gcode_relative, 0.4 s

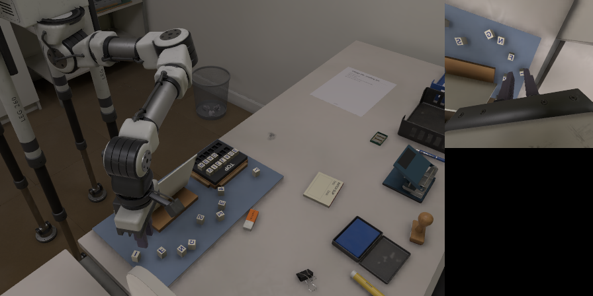R 757 -253 850, 0 0 -100, 42 -91 0, 21. Camera 1153 -535 1494, -44 62 -65, 81 58 1

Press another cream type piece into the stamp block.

G91 G1 X-20.3 Y-14.4 Z-29.0 A0.0 B0.3 C-3.3 S21.0
